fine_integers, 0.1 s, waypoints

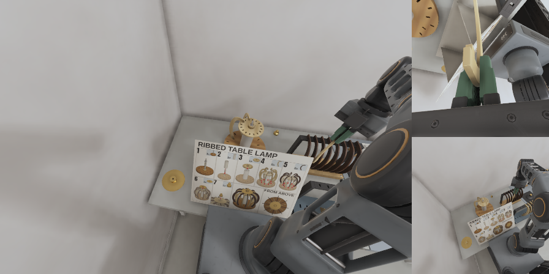R 369 -169 363, -17 20 -96, -79 -61 1, 4. Base. Camera 15 178 737, 61 10 -79, 17 -99 0
36916,-16857,36252,-27015,13256,3670,447,0,0,0

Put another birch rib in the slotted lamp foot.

40145,-4392,33129,-26892,13369,3600,47,2,-1,9
